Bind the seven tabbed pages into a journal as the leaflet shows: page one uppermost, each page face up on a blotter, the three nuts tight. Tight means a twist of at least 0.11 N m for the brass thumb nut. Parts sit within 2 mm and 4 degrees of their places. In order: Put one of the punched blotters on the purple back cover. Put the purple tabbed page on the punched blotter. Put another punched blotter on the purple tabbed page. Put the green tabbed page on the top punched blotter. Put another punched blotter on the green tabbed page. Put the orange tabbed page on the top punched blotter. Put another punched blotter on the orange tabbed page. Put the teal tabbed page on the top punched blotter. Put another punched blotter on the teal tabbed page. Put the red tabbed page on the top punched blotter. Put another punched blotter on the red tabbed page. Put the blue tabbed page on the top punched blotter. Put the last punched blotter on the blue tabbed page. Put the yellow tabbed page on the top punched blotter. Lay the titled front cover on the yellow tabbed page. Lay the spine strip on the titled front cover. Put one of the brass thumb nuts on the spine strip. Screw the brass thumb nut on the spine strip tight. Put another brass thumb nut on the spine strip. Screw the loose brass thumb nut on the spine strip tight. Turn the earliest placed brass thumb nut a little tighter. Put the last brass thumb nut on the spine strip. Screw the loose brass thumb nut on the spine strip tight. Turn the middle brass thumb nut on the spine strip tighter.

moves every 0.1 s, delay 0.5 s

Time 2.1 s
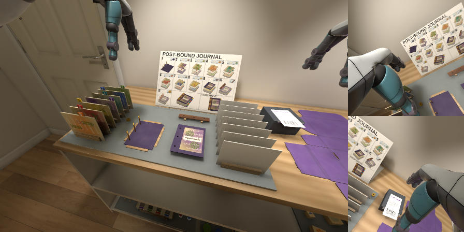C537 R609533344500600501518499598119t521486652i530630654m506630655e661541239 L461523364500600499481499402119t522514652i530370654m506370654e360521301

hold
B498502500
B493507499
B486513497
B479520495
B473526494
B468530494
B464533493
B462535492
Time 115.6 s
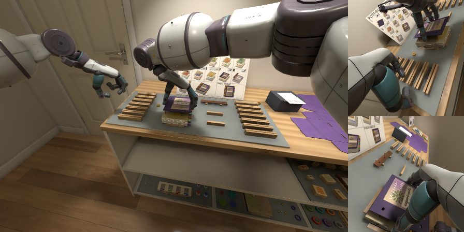C537 R505584382501600500598499482117t521488652i530627654m506624654e558506313 L431575383500600499423500436016t524467633i526416635m508445593e341533279

R499505500
R499504500
R499504500
R500503500
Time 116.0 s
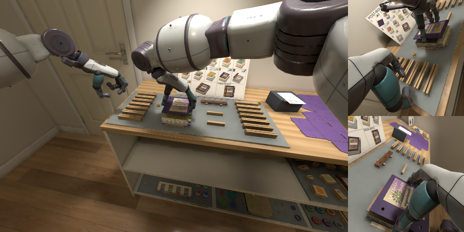C537 R503586382501600508598500481118t522487652i530627654m506623654e559506313 L431575383500600499423500436016t524467633i526416635m508445593e341533279

R501502500
R500502501
R499502501
R499502500
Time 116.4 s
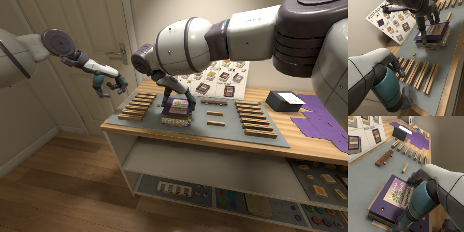C537 R503588382502600509598500481118t522487652i530627654m506623654e559507313 L431575383500600499423500436016t524467633i526416635m508445593e341533279

R499503499
R500504499
R500504500
hold
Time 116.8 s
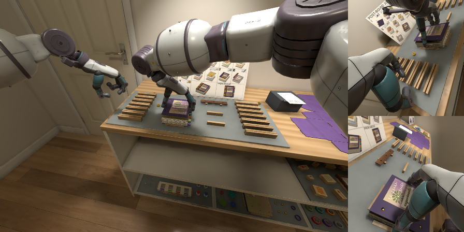C537 R503589383501600509598500481117t522487652i530627654m506623654e559507313 L431575383500600499423500436016t524467633i526416635m508445593e341533279

Rt499512503m500496501
hold
hold
Rt500505501i500496501m500497500
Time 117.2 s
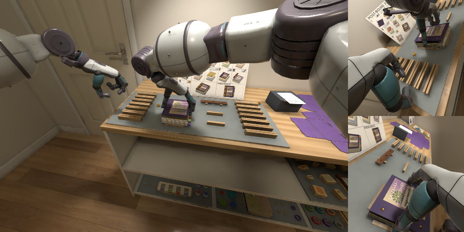C537 R503590382502600509598500481118t522487652i530627654m506623654e558508313 L431575383500600499423500436016t524467633i526416635m508445593e341533279

Rt501499500i500499500m500499500
Ri500500501m500500499
Rt501499500i500501500m500501500
R500501500500500500500
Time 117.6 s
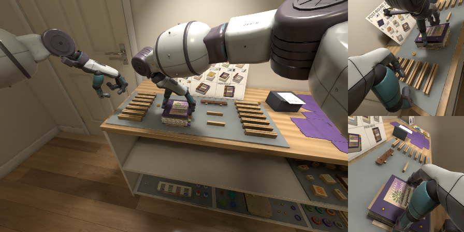C537 R503590382502600509598500481118t521488652i530628654m506625654e558508313 L431575383500600499423500436016t524467633i526416635m508445593e341533279

Rt500499500i500501500m500501501
Rt500495498i500505498m500504501
Rt500491496i500511495m500511497
Ri500509495m500510496
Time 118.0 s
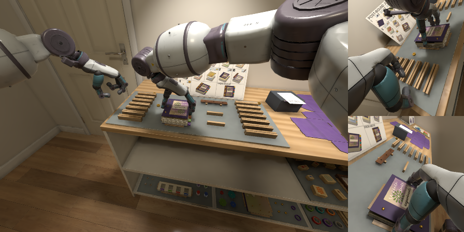C537 R503590382502600509598500481119t522486652i530629654m506626654e558508313 L431575383500600499423500436016t524467633i526416635m508445593e341533279

Rt499497497i500504497
Rm500502499
Rt500501500
R500498500
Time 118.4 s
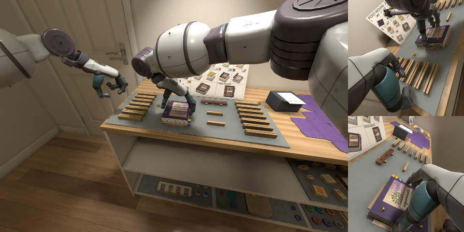C537 R503591382502600509598500481119t522484651i530631653m506629654e558508313 L431575383500600499423500436016t524467633i526416635m508445593e341533279

R500496500
R500492500
R501488501
R503485502500497500500
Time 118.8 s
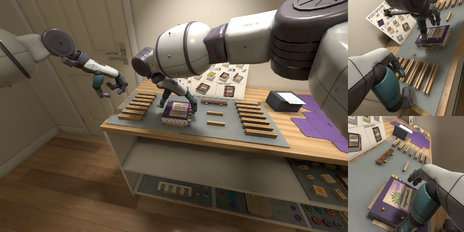C537 R503591382502600509598500481119t521479648i530637649m506638651e558508313 L431575383500600499423500436016t524467633i526416635m508445593e341533279

R508484504500493500500
R512485506499490500500
R516487508499487500500e515485493
R515491508500487500500e515486493
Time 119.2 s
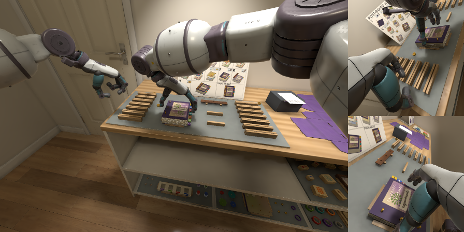C537 R503588382502600509598500481119t522479648i530637649m506638651e558507313 L431575383500600499423500436016t524467633i526416635m508445593e341533279

R512493506500491499500e512492495
R507496503500495499500
R503498502
hold
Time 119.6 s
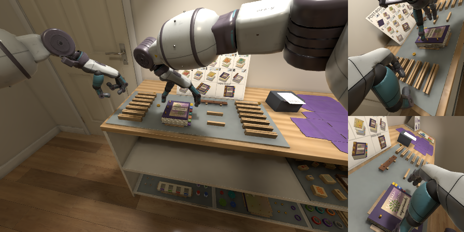C537 R507582384501600508600500492119t522479648i530637649m506638651e562503312 L431575383500600499423500436016t524467633i526416635m508445593e341533279

hold
hold
R502500501500497500500t500504502i500497502m500495502
R506500503500494500500t500507504i500494504m500492504
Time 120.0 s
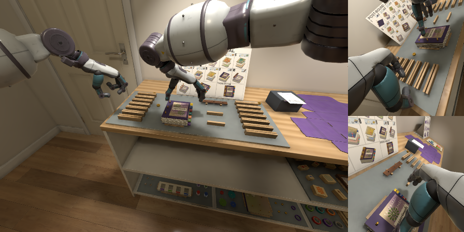C537 R511579386501600508600499504119t522479648i530637649m506638651e567499309 L431575383500600499423500436016t524467633i526416635m508445593e341533279

R511500506499491500500t500510504i500491505m500489503
R516500508499488500500t500511504i500489504m500489502
R520500511499484500500t500512502i500488502m500489500
R523500512500481500500t500511501i500490501m500489500
R524500512500480500500t500510500i500491500m500489500
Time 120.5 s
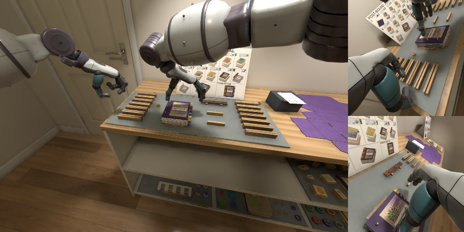C537 R511579387501600508600499506119t522480648i530637649m506637651e567499309 L431575383500600499423500436016t524467633i526416635m508445593e341533279

R524500512499480499500t500509499i500491499m500489500e533504491
R524500513499480499500t500510499i500490499m500489500e536512492
R524501513499480500500t500510500i500490500m500489500e536512491
R524500513500480500500t500510500i500490500m500489500
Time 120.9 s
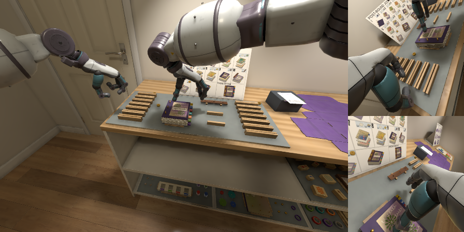C537 R517579390500600507597499523110t522493654i530624655m506623654e574498307 L431575383500600499423500436016t524467633i526416635m508445593e341533279

R524499513500480500500t500511500i500489500m500489500
R523499512500480500500t500510500i500489500m500489500
R524500512500480500500t500509500i500489500m500490500
R524502513499480500500t500509500i500490500m500495500
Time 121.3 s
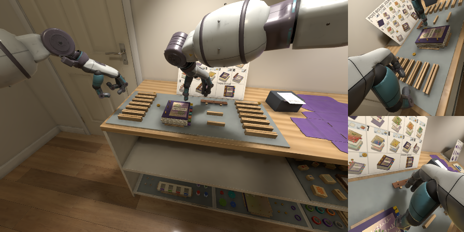C537 R527579395500600505586498550084t522506653i530611654m506609654e588500304 L431575383500600499423500436016t524467633i526416635m508445593e341533279

R524503513499481501500t500502500i500495500m500496500
R523506513500481501500t500502500i500497500
R523510512500481500500t500499500i500501500m499500500
R522513511500482500500t500505500i500497500m500499500
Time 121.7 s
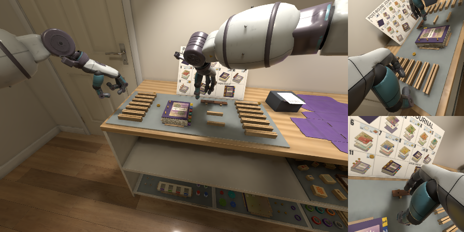C537 R537579401499600503568498573058t522518653i530598654m506595654e600502299 L431575383500600499423500436016t524467633i526416635m508445593e341533279

R519515510500484500500t500501500i500499500
R516514508500487500500t500502500
R511511506500490501500t500501500
R506506503500495501500e504503498
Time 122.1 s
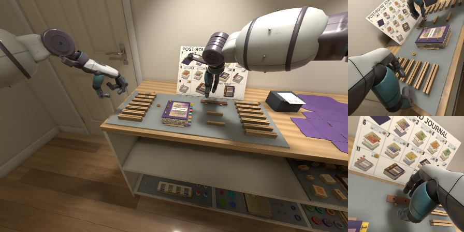C537 R547580406499600502545499589044t522524653i530589654m506589654e611506295 L431575383500600499423500436016t524467633i526416635m508445593e341533279

Rm500501500
hold
hold
R500502500500500500500
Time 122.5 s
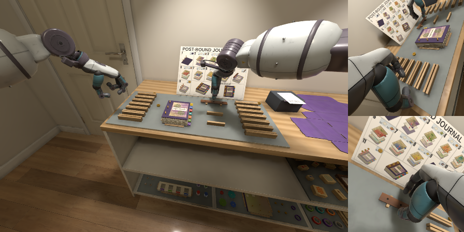C537 R555586410500600501523499597041t522526653i530588654m506588654e617512292 L431575383500600499423500436016t524467633i526416635m508445593e341533279

R500504500
R500508500
R500510500
R500513500
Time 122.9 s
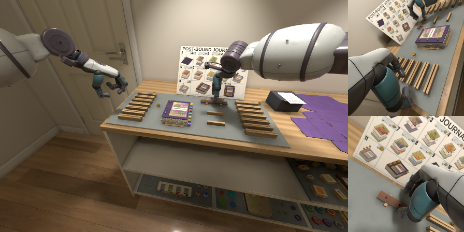C537 R556587411499600501518499598040t522527653i530588654m506588654e619512291 L431575383500600499423500436016t524467633i526416635m508445593e341533279

R500514500
R499515500
R500513500
R500509500
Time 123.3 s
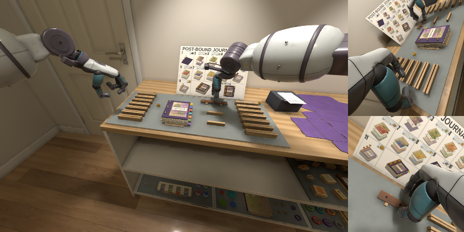C537 R556589411499600501518500598041t522527653i530588654m506589654e619513291 L431575383500600499423500436016t524467633i526416635m508445593e341533279

R500505500
hold
hold
hold
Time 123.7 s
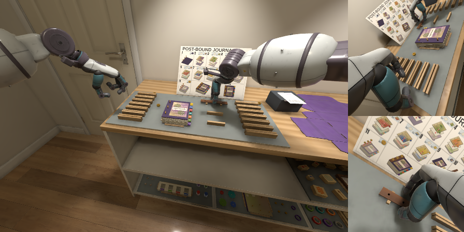C537 R556594411499600501518500598041t522527653i530588654m506589654e619516292 L431575383500600499423500436016t524467633i526416635m508445593e341533279

Rt499504500i500497500m500497500
Rt499505500i500496500m500495500
Rt500505500i500496500
Rt500505500i500496500m500495500
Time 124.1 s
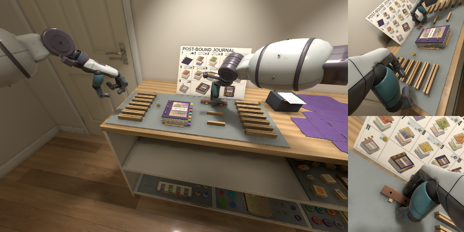C537 R556597411499600501518499598041t522527653i530588654m506589654e619517293 L431575383500600499423500436016t524467633i526416635m508445593e341533279

Rt500504500i500496500m500495500
Rt500504500i500496500m500495500
Rt500504500i500496500m500495500
Rt500500499i500496500m500498500
Rt500503499i500499500
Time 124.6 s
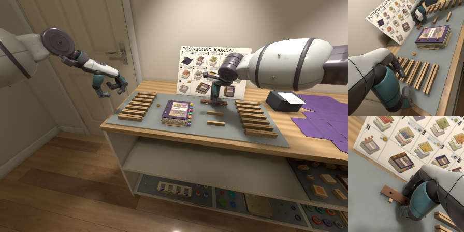C537 R556597411499600501518499598031t521532653i530584654m506584654e619517293 L431575383500600499423500436016t524467633i526416635m508445593e341533279

Rt501511497i500495498m500497498
Rt501518495i500492497m500495498
Rt502519495i500489497m500494498
R500497500t501518495
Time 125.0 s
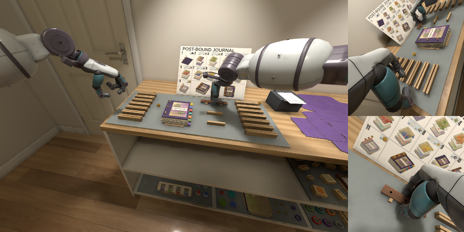C537 R556597411499600501518499598024t522536654i530580655m506579655e619517293 L431575383500600499423500436016t524467633i526416635m508445593e341533279

R500492500i500489497
R499483499
R497474498500501500500
R491469497500505500500
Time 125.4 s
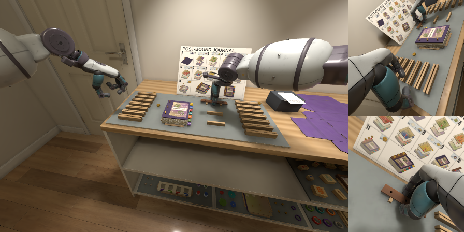C537 R556597411499600501518499598021t522537653i530579654m506579654e619517293 L431575383500600499423500436016t524467633i526416635m508445593e341533279

R483471493499510500500e487479503
R474478489499517500500e478476508
R465486486500524499500
R458494484500529499500
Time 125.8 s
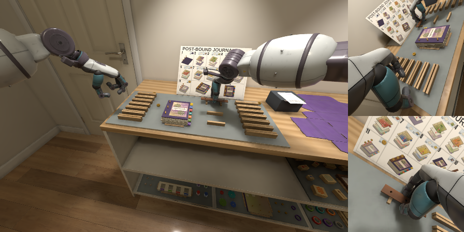C537 R556592410499600501518499598021t522538653i530579654m506579655e619516292 L431575383500600499423500436016t524467633i526416635m508445593e341533279

R454500482499532499500
R452501481499534499500
R451501480499534499500
R451502480499534499500e440497521
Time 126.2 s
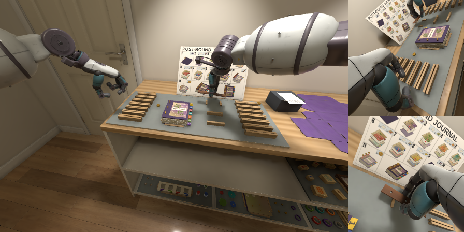C537 R548582407499600501536500593021t521538653i530579654m506579655e614509293 L431575383500600499423500436016t524467633i526416635m508445593e341533279

R452502480499534499500
R452502480499534499500
R452502480498534499500
R455503481498532499500
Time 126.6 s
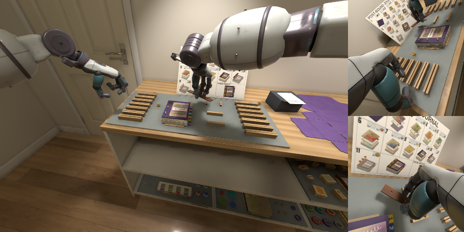C537 R529581399498600501574501567021t521538653i530579654m506579655e596503302 L431576383500600499423499436016t524467633i526416635m508445593e341533279

R461502484499528499500e454522512
R470502488499521499500e469526509
R480502491499515500500e478520507
R488503495499509500500e486508502
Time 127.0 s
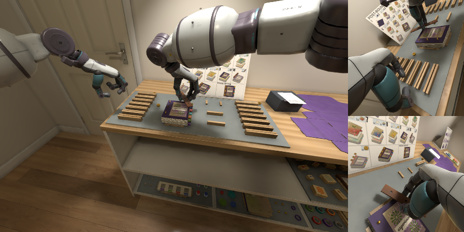C537 R510581391498600501597501524021t521538653i530579654m506579655e572504310 L431575383500600499423500436016t524467633i526416635m508445593e341533279

Re492502501
Rt502516495m501493497
hold
R500500500
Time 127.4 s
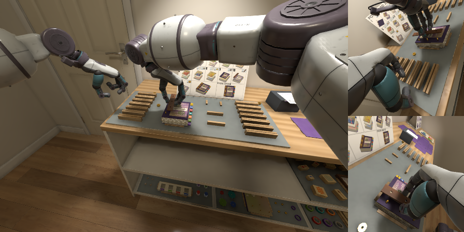C537 R495582385499600501599501488021t521538653i530579654m506579655e554511315 L431575383500600499423500436016t524467633i526416635m508445593e341532279

R499503501500500499500
R496508502500499497500
R494511503499498496500e484502500
R495509502e488500500
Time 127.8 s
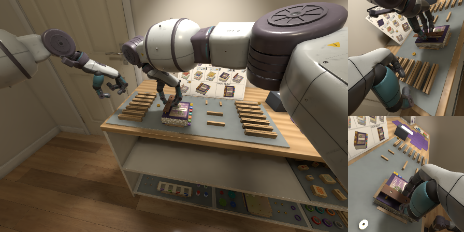C537 R493583384500600500598501482021t522538653i530579654m506579654e550515316 L431575383500600499423500436016t524467633i526416635m508445593e341533279

R499505501500500499500e496501500
R501503499
R501502500
R500502500
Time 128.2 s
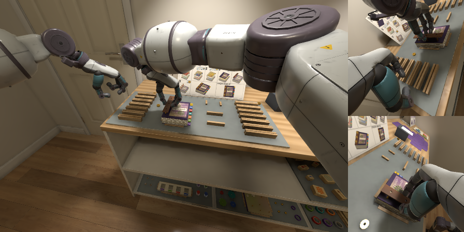C537 R492585385502600500599498483021t522538653i530579654m506579654e548515316 L431575383500600499423500436016t524467633i526416635m508445593e341533279

hold
R500502501
R499503501
R499503500
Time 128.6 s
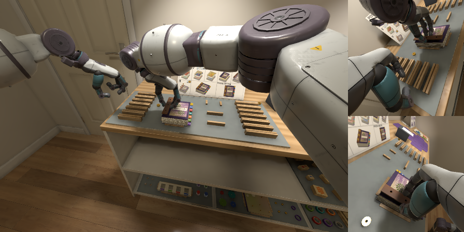C537 R492586385504600499599496484021t522537653i530579654m506578654e545515316 L431575383500600499423500436016t524467633i526416635m508445593e341533279

R499503499
R500504500
hold
hold
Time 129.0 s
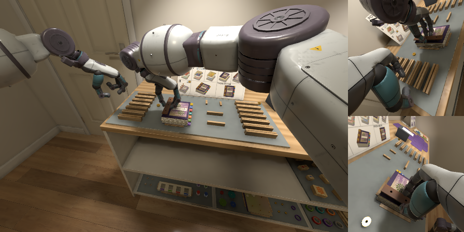C537 R492587385504600500599496484021t522538653i530579654m506578654e545516316 L431575383500600499423500436016t524467633i526416635m508445593e341533279

hold
R500501500
R500498500
R499498499
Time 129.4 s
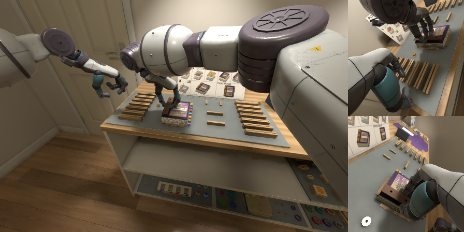C537 R492587385504600500599496484021t522538652i530579654m506578654e545516316 L431575383500600499423500436016t524467633i526416635m508445593e341533279

hold
R499500499
R499501499
R499502500
R500502500
R501502500
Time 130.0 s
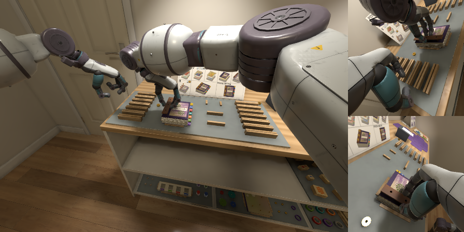C537 R492586384504600499599496484021t522538653i530579654m506578654e546515316 L431575383500600499423500436016t524467633i526416635m508445593e341533279

hold
R500501500
R499501500
R499502500
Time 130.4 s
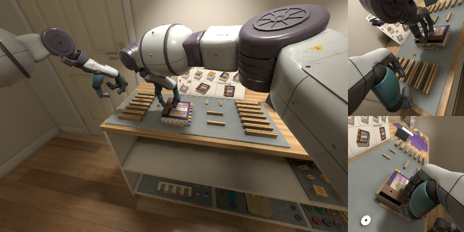C537 R491586384504600500599496484021t522538653i530579654m506578654e545516316 L431575383500600499423500436016t524467633i526416635m508445593e341533279

hold
hold
hold
hold
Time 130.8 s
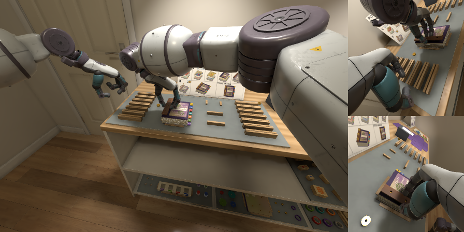C537 R491587384504600500599496484021t522538653i530579654m506578654e546516316 L431575383500600499423500436016t524467633i526416635m508445593e341533279

hold
Rt501515497i499490497m500494498
Rt500507499i500495499m500497499
Rt500500499i500501500m500501500
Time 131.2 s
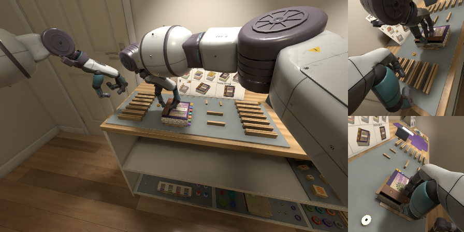C537 R491587384504600500599496484021t522537653i530579654m506578654e545516316 L431575383500600499423500436016t524467633i526416635m508445593e341533279

Rt500500499
Rt500500499i500501500m500501500
Rt501500500i500501500m500501500
Rt500499500i500502500m500502500
Rt500494500i500507500m500506500
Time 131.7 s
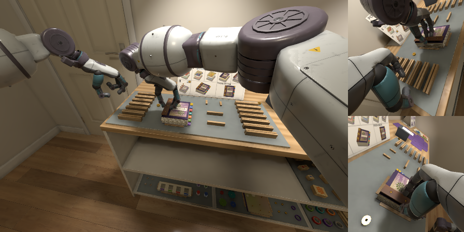C537 R491587384504600500599496484022t522536653i530578654m506578654e545516316 L431575383500600499423500436016t524467633i526416635m508445593e341533279

Rt500491500i500510500m500507500
Rt500494500i500510500
Ri500507500
Ri500502500
